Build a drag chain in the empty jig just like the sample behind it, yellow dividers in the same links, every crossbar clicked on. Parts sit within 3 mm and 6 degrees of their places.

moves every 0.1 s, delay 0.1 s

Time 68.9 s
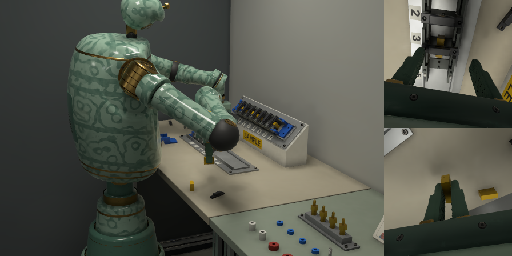C516 R516665715500600499525499403011e528621648 L526665800500600503598500521076e475612853

R508498563501454500500e508513564 L498499563504521501500
R508499563501454500500e501513563 L499499563504521500500
R508500564501454499500e494514563 L499500564504521500500
R508500564501455499500e488513562 L499500563504521499500
R508500563501455499500 L499499563505521499500
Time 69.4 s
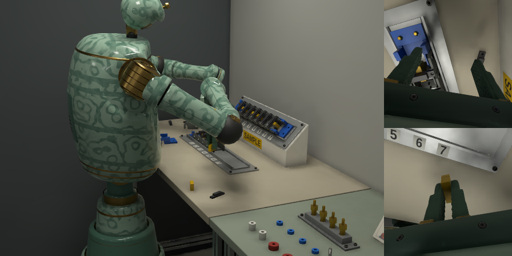C516 R520664748499600499589500453011e528627682 L525665834502599510599500483076e457607862

R509500562502455499500e482502559 L500499563505521499500
R509500560502456499500e479498556 L500499563504521498500
R508502555501460499500e481491551 L500499562503521498500
R505504541501470499500e485491537 L500500563503521497500
R504504525502481499500 L500500562504521497500
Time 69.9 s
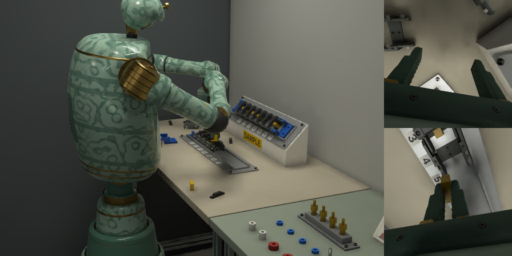C516 R523665779499600498596501528011e518624710 L524665868509598515585500448076e446602865

R502502510502491499500 L501501559504520497500
R501501502 L501503553503518497500
L501506539502514497500
L501508524501509497500
L501506511
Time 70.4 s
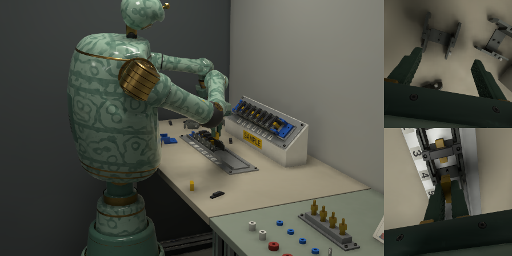C516 R524666783500600500592500540011e517624712 L524667894519597516565500424076e445602866

L500502503501501499500
L500500499
hold
hold
hold
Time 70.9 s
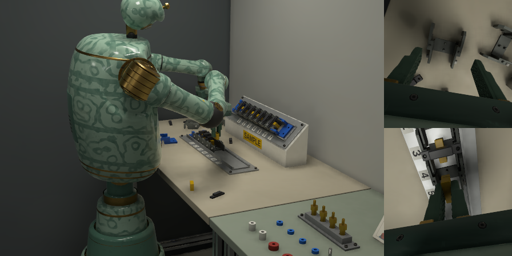C516 R524666783500600500592500539011e517624712 L524668896520597517564500423076e445602865

L501499498
L501499497
hold
hold
hold
R500504500 L498500504500502500500
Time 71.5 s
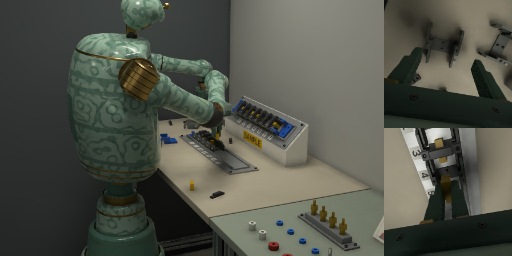C516 R524666783500600500592500539011e517624712 L524668896520597517564500423076e445603865

R500509501 L496502507
R499511501 L498508507499502500500
R499511501 L501513504
R499514500 L503517502
R500515500 L503517503
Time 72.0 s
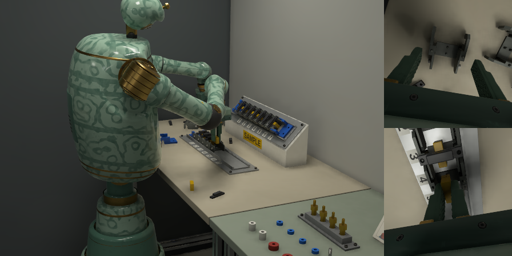C516 R524672784500600500592500539011e515626712 L524673898520597515562499421076e446605865

R500512500 L503514502
R499508500 L502508501
R499505499 L501504500
R500504499 L500502500501500500460
R500504499 L500501500501500500460
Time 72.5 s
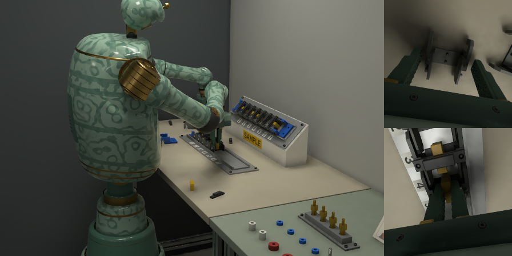C516 R524676784500600500592500539011e514628712 L525678899520597516562500421065e449608864

R500504500499500500500 L500500500500500500460
L500499500500500500490
L500499500500500500490
L500500500500500500490
R500503499
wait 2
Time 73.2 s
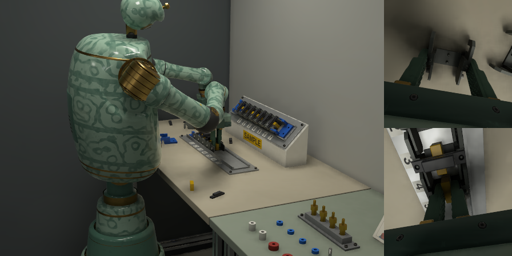C516 R524677784500600500592500539011e513628712 L525678899520597516562500421057e449608864

hold
hold
L500500501
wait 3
R500501499500500500510
R500500499500500500506
hold
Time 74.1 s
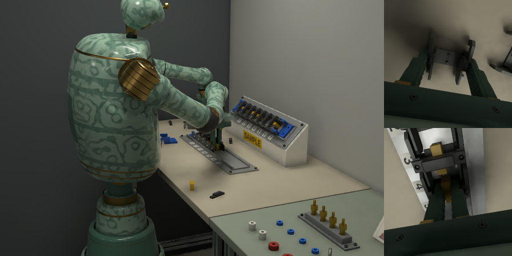C516 R524677784500600500592500539020e513628712 L525678899520597516562500421057e449608864

R500497500 L499497499
R499482500 L496482497
R499468499500501500500 L493467494
R499473492500506500500 L494464488500497500500
R499487482500512500500 L498470481500494500500
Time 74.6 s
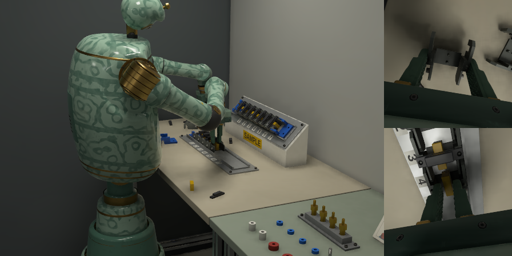C516 R524668783500600500592500538017e516625711 L523669898520597516562500421057e444602866

R499496466500523500500 L501480467500490501500
R499498452500534500528 L502488452500486501500
R498499441500541501500 L502494441500483500500
R498500437500544501500 L502496438500481500500
R497501436499546502500e516495438 L503499437500481501500
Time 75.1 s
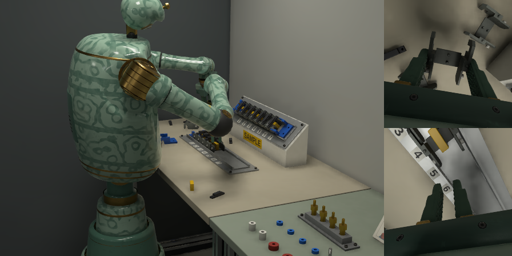C516 R524666761501600501599499485017e527626687 L524662876517596520578500438057e444601866

R497501436499546502500e510493438 L503500437500481501500
R497501436499545501500e506490437 L503500436501481500500
R497500436499545501500e501488436 L503499436501481500500e534512490
R497500436500545501500e495488436 L503499436501481500500
R497501436500545501500e488487435 L503499437500481500500
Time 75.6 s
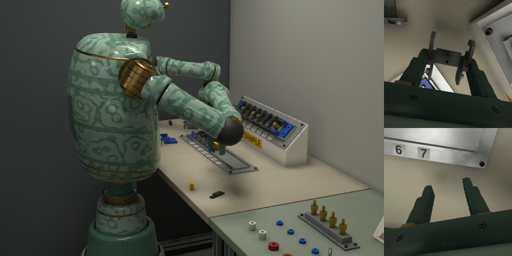C516 R523666728501600501557500418045e529622653 L526662843508597525595500468057e459607861

R497501436499546502500e481486435 L503499436500480500500
R497500436499546501500 L503499436500480500500
R497501436500545501500 L503499436501481500500
R497501436500545501500 L503499437501481500500
R498502439500543501500 L503499437500481500500
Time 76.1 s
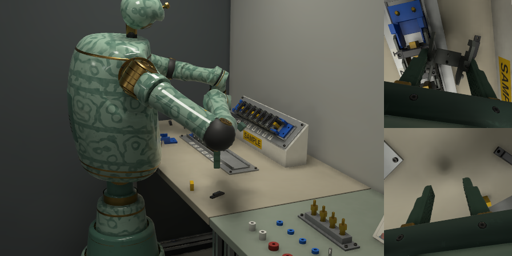C516 R522667695500600501479501402045e514613620 L528662809499596526600500503057e484608848

R498503445499539500500 L502500438500481499500
R498506459499529500500 L502500441500482499500e538495459
R499507474500518500500 L502501446500483499500e531497460
R500505488500508500500 L502503459499487500500
R500501496 L501503474499492500500
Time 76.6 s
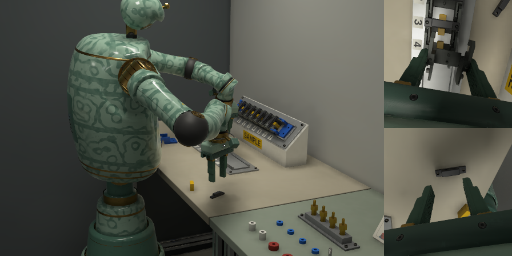C516 R521669674500600501432501427045e500604605 L530662778491596525594500534057e503605828

L500502488
L500501497
hold
hold
hold
